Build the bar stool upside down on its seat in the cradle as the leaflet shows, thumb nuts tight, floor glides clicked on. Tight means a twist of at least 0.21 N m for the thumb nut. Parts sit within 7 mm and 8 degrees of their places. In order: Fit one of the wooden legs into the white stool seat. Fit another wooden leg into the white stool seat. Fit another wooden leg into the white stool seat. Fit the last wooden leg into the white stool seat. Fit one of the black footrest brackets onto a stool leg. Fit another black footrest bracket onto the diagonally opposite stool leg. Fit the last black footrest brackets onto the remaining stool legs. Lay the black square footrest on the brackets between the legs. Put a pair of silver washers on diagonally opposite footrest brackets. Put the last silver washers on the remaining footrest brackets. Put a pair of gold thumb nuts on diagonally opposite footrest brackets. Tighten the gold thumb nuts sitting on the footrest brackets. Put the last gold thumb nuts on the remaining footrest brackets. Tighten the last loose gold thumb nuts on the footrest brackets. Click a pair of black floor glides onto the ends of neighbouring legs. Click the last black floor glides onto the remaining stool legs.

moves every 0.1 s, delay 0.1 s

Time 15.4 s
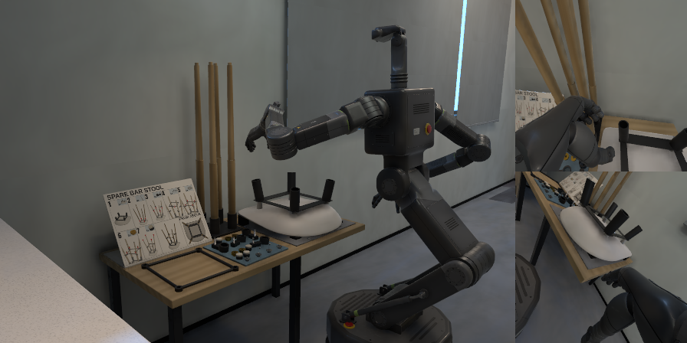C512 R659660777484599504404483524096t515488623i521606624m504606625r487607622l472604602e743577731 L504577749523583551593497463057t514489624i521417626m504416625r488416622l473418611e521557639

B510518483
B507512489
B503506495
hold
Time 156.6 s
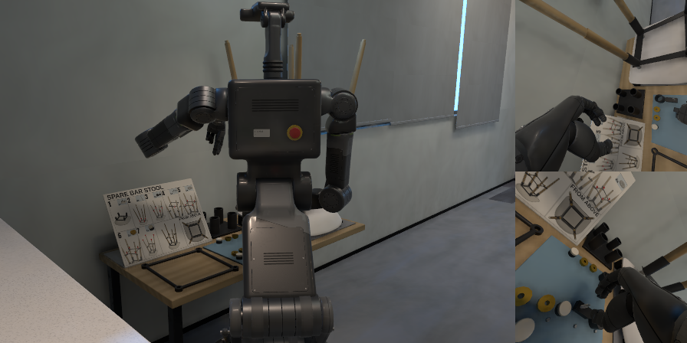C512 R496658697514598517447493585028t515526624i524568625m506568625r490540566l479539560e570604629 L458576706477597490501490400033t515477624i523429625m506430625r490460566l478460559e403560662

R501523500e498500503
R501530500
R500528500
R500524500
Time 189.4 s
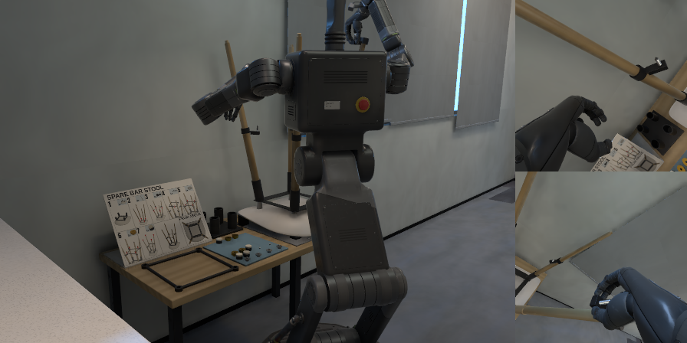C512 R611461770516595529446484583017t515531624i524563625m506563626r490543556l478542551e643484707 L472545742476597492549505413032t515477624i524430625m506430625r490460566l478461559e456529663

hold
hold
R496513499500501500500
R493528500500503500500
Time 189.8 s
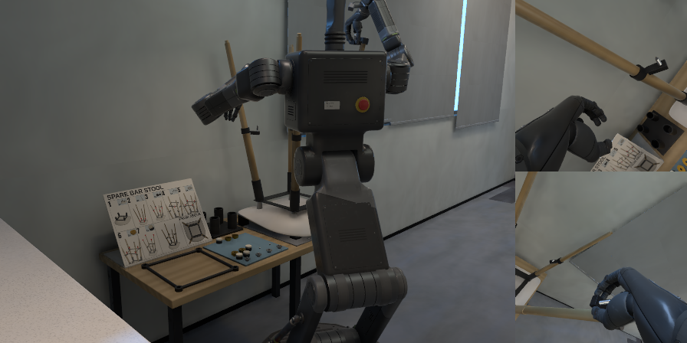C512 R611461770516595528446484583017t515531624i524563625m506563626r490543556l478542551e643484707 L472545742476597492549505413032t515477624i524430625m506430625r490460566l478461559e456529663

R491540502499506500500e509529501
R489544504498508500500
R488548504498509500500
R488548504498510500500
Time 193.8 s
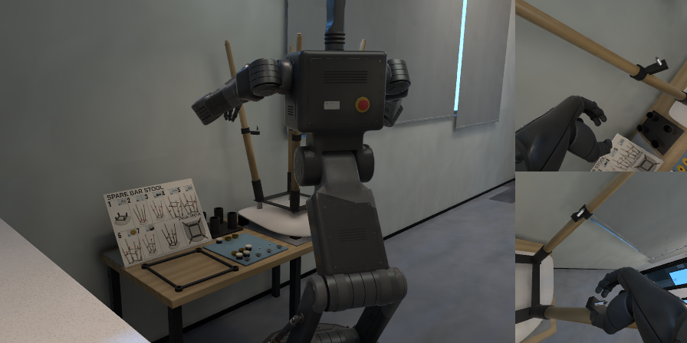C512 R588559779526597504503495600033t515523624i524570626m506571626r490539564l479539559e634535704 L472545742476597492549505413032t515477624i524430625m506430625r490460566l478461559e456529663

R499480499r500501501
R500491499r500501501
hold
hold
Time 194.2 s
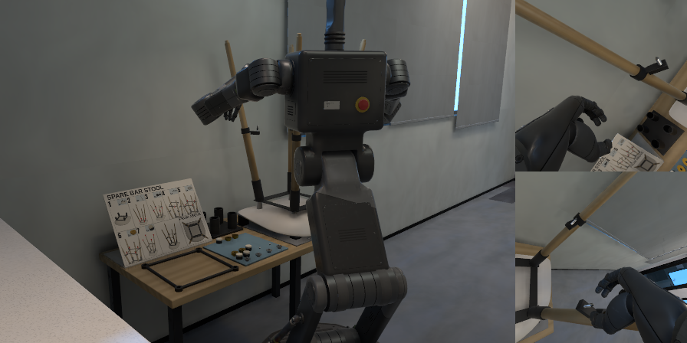C512 R587551779526597504503495600033t515523624i524570626m506571625r490540565l479539559e632532706 L472545742476597492549505413032t515477624i524430625m506430625r490460566l478461559e456529663

hold
R500499499e494507498
Re486516495
Re480522493
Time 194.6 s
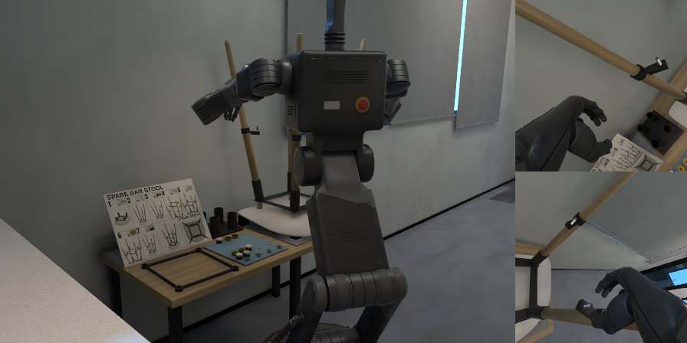C512 R587551779526597504503495600033t515523624i524570626m506571625r490540566l479539559e632532705 L472545742476597492549505413032t515477624i524430625m506430625r490460566l478461559e456529663

Re478522492
Re477520492
Re475518492
Re476516492
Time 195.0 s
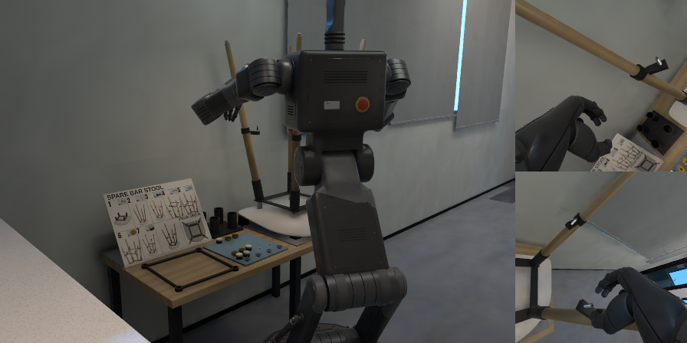C512 R587551779525597504503495600033t515523624i524570626m506571625r490540566l479539559e623541703 L472545742476597492549505413032t515477624i524430625m506430625r490460566l478461559e456529663

hold
hold
hold
R501491490500495501500t500504500i500497500m500497500 L504505499500504499500t500497500i500503500m500503500
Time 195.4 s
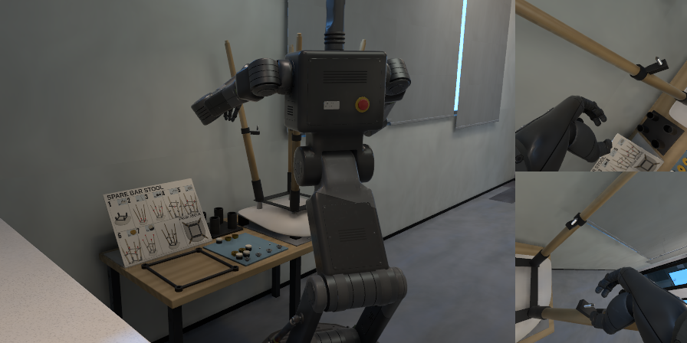C512 R587551779526597504503495600033t515523624i524570626m506571625r490540566l479539559e617545701 L472545742476597492549505413032t515477624i524430625m506430625r490460566l478461559e456529663

R501484480500489502500t501506499i499496499m500498499 L506511498500509498500t501495499i500502500m500503499
R501483470499485504500t500502500i500498500m500499500 L509517497500514497500t500499500i500501500m500502500
R501487465498483504500t500504500i500498500m500499500 L510520497500516497500t500496500i500501500m500502500
R502496463498481504500t501511498i499494499m500495499r500500498l500500498 L511523497499517497500t501489498i499505499m500506499r500500497l501500498
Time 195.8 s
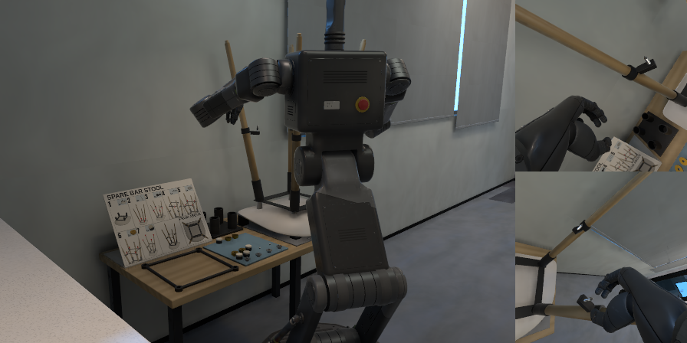C512 R587547772522597507490495599026t515527624i523567625m506569624r490540566l479539559e621547699 L474549742477597494540504408026t515473624i524432625m506432625r490460566l478461559e454531660

R503507462498480503500t500501500i500499500m500500501r500500501l500501500 L511523497499517497500t500499500i500501500m500501500r500499500l501500500
R504519461498481503500t500496501i500502500m500500501r500500501l500500501 L512523497499517497500t500504501m500498501r500500501
R504528460499481503500l500500501 L512524497499517496500m500497501
R505537461499482503500 L512524496499517496500
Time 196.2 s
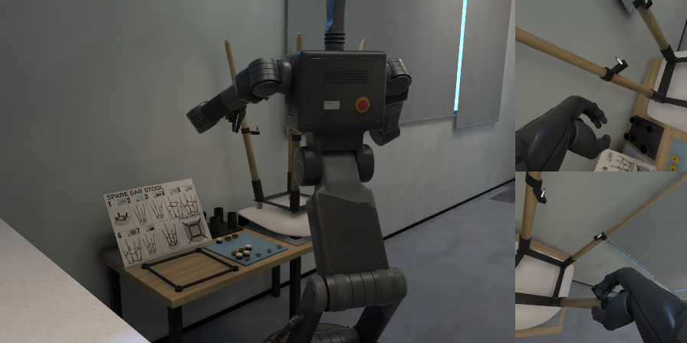C512 R587549757516598510464496593022t515530624i523566625m506567625r490540566l479539559e630555691 L479559741480598498517501401022t515470624i523434625m506434625r490460566l479461559e452536655

R505541462499483503500e525529454 L512523495499517497500
R505542462499484503500 L512524495499518497500
R505542461499484502500 L512525495499518497500
R505540460499484502500 L512525494499517497500
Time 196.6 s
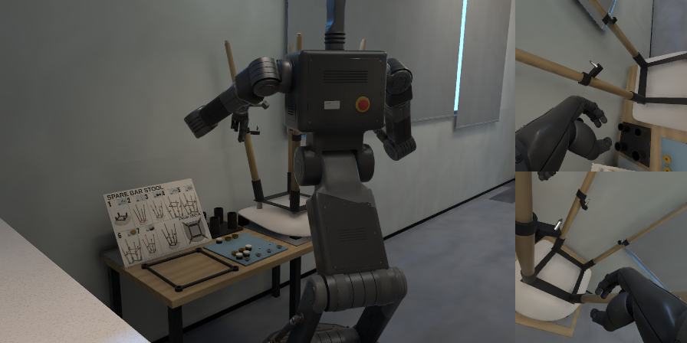C512 R589565742509599513443495582025t515527625i523567625m506567625r490540566l478539560e640567673 L484569740484599500492499400025t515473625i524433625m506433626r490460566l479461559e450540650

R504538458499484502500 L513524494499517498500
R504536456499483502500 L513526494499517498500
R504533456499483502500 L513526494499517497500
R504527460498486501500 L511523494499515497500
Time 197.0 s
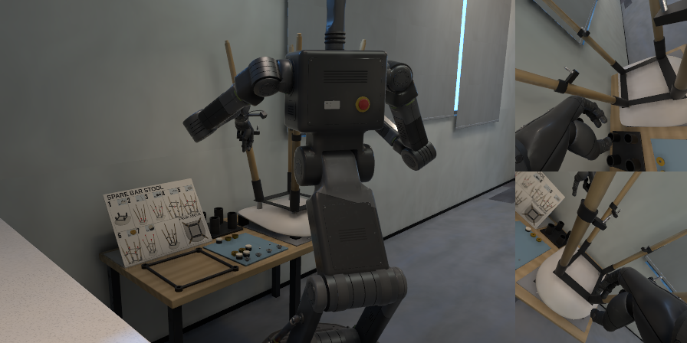C512 R590581725504599513426494567025t515527625i523567625m506567625r490540566l478539560e652571653 L489579738488599502468498405025t515473625i524433625m506433626r490460566l479461559e450543646

R503521467498489501500e515497469 L509517494499512498500
R501512480499493500500 L505510496500507499500
R500505492
L500500500500500500500
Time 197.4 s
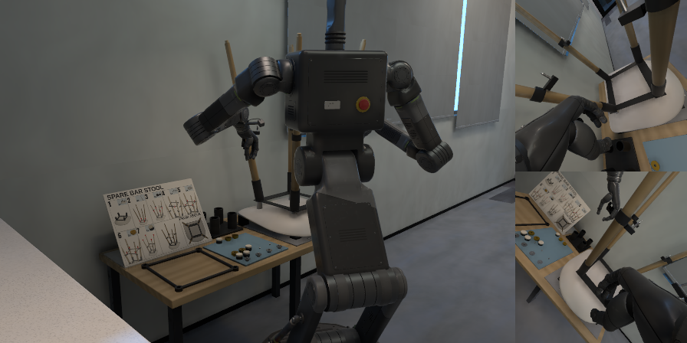C512 R591590712500599512416494554025t515527625i523567625m506567625r490540566l478539560e659570640 L493587736491600503452498412025t515473625i524433625m506433626r490460566l479461559e451545645

hold
hold
hold
hold
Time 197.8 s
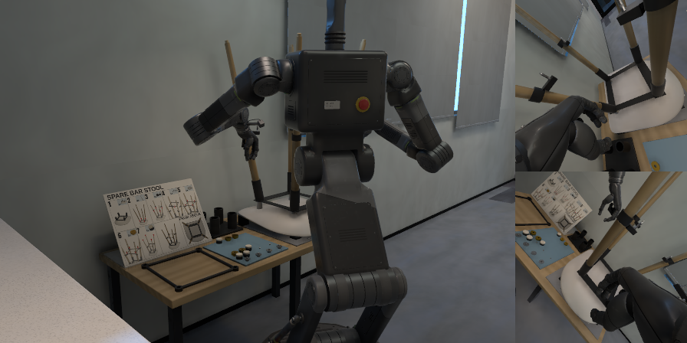C512 R591590712501599512416494553025t515527625i523567625m506567625r490540566l478539560e659570640 L493588736491600503452498412025t515473625i524433625m506433626r490460566l479461559e451545645

Lt500505501i500494502m499503497
Lt500516502i498482503m499516486
Lt500529501i497471501m499523467
Lt500531498i494471497m500516462
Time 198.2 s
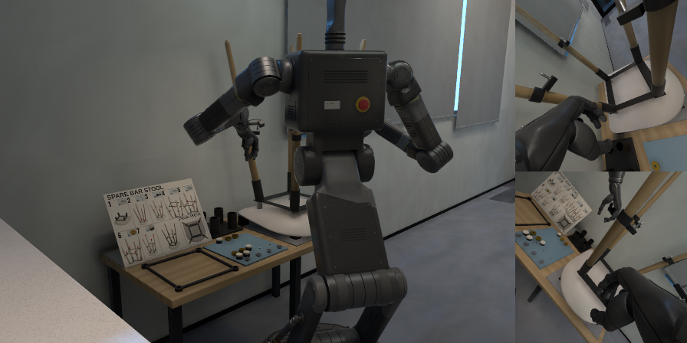C512 R591590712501599512416494553025t515527625i523567625m506567625r490540566l478539560e659570640 L493587736491600503452498412032t515479626i523425627m506440620r490460566l479461559e451545645

Lt500522496i494481495m501506468
Li495491497m501500484
Lm501500492
Lm500500497
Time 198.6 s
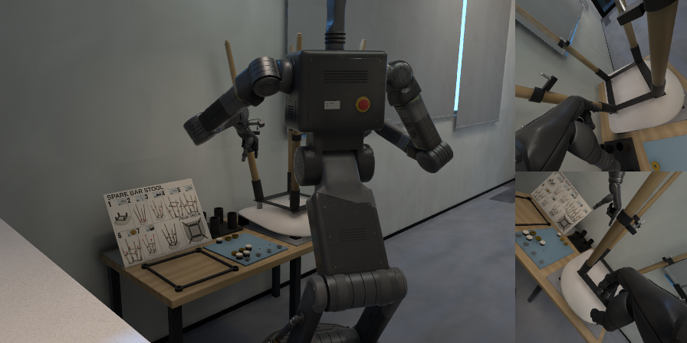C512 R591590712501599512416494553025t515527625i523567625m506567625r490540566l478539560e659570640 L493587736491600503452498412069t515510623i516397625m506456577r490460566l479461559e451545645

hold
hold
hold
hold
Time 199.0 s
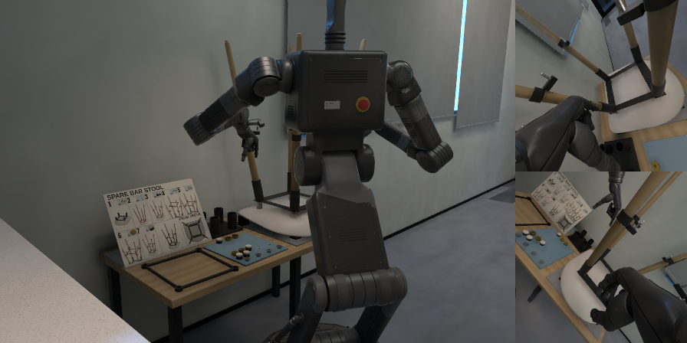C512 R591590712501599512416494553025t515527625i523567625m506567625r490540566l478539560e659570640 L493587736491600503452498412071t515512623i515395624m506456575r490460566l479461559e451545645

Rt500499500i500502501
Rt499491501i499510502m499494496
Rt499478502i497524502m499481479
Rt500472500i495528500m499479464
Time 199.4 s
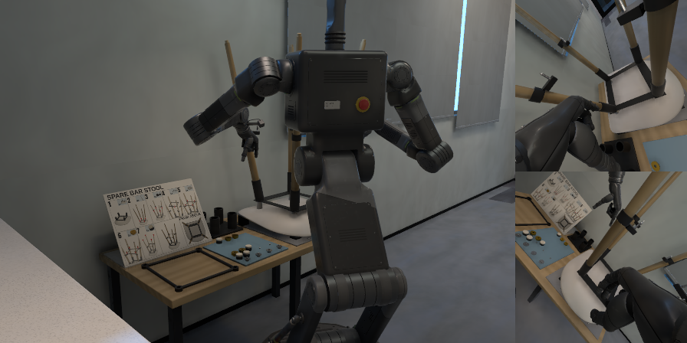C512 R591590712501599512416494553029t515524625i523571626m506565624r490540566l478539560e659570640 L493587736491600503452498412071t515512623i515395624m506456574r490460566l479461559e451545645

Rt501473497i494525496m499488461
Rt501481496i496515496m500495476
Ri498507498m501499488
Rt500496499i498505498m501499494
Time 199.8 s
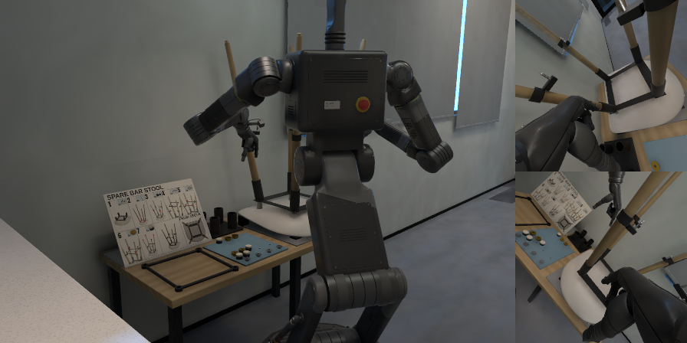C512 R591590712501599512416494553066t515492624i517601626m505544581r490540566l478539560e659570640 L493587736491600503452498412071t515512623i515395624m506456574r490460566l479461559e451545645

hold
hold
hold
hold
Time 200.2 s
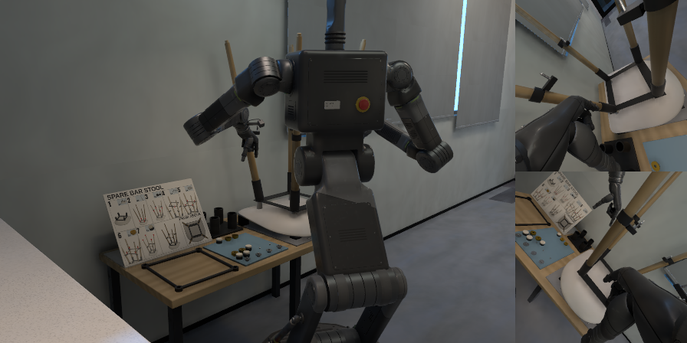C512 R591590712501599512416494553072t515488623i515605624m506543575r490540566l478539560e659570640 L493587736491600503452498412071t515512623i515395624m506456574r490460566l479461559e451545645

B499502502
B497509508
B494519518
B490529528
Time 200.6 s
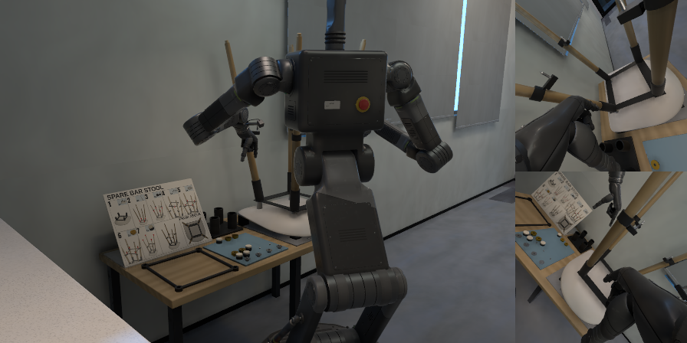C512 R590590712500599511415494553072t515488623i515605624m506543575r490540566l478539560e657570640 L491587735490600502453497412071t515512623i515395624m506456574r490460566l479461559e449545643

B486539537
B483547545
B481553551
B478558556
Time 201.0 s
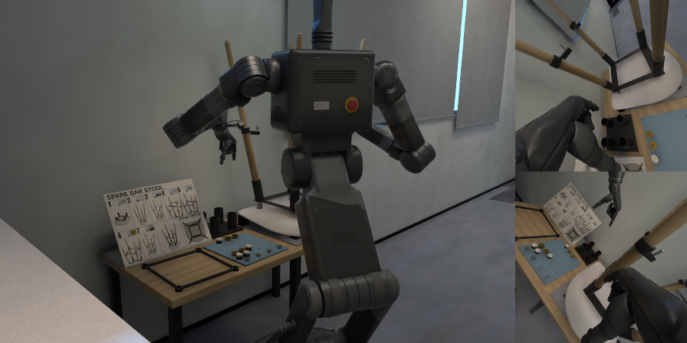C512 R565590705499599511410494544072t515488623i515605624m506543575r490540566l478539560e640570641 L465588717490600501462498407071t515512623i515395624m506456574r490460566l479461559e433545621

B477561559
B476562560
B476561560
B477559558
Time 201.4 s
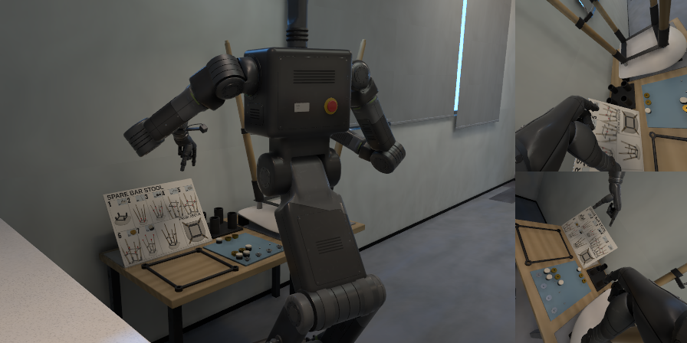C512 R528590688497599511404494527072t515488623i515605624m506543575r490540566l478539560e614570638 L427588683490600500479498402071t515512623i515395624m506456574r490460566l479461559e412545584

B479555554
B482549547
B485542540
B489533532
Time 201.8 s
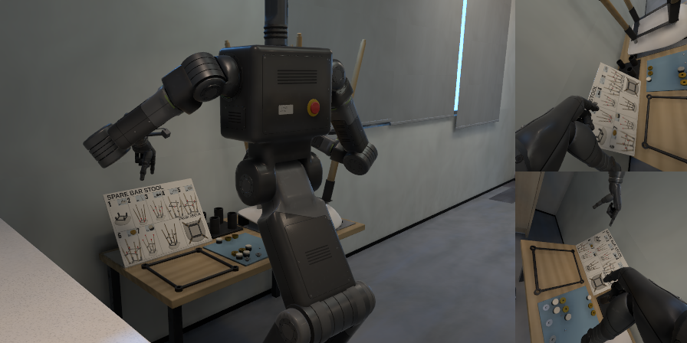C512 R496590666496599511401495512072t515488623i515606624m506543575r490540566l478539560e589570631 L397588646491600499494498400071t515512623i515395624m506456574r490460566l479461559e399545546

B492523522
B496512512
hold
hold
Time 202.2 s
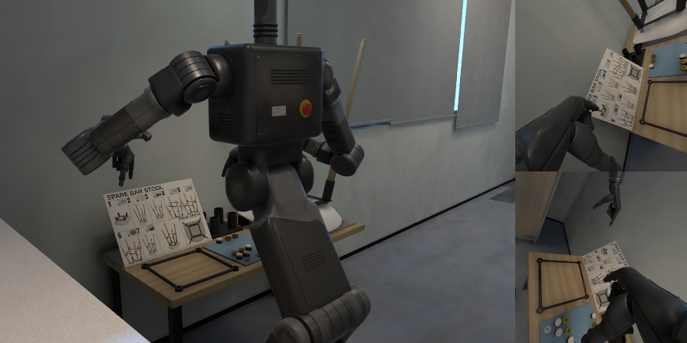C512 R484590655495599511400494505072t515488623i515606624m506543575r490540566l478539560e579570626 L386587627491600498501498400071t515512623i515395624m506456574r490460566l479461559e395545528

hold
hold
hold
hold
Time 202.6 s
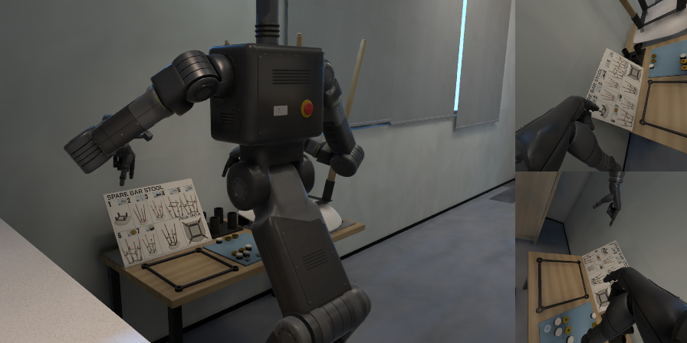C512 R484590656495599510400494505072t515488623i515606624m506543575r490540566l478539560e578570627 L387587629491600498501498400071t515512623i515395624m506456574r490460566l479461559e395545528

hold
hold
hold
hold
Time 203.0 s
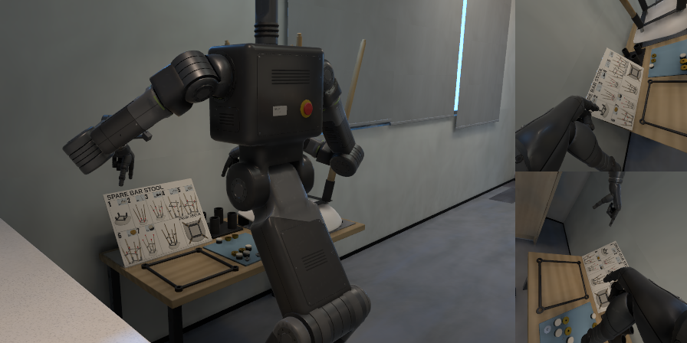C512 R484590656495599510400494505072t515488623i515606624m506543575r490540566l478539560e578570627 L387587628491600498502498400071t515512623i515395624m506456574r490460566l479461559e395545528

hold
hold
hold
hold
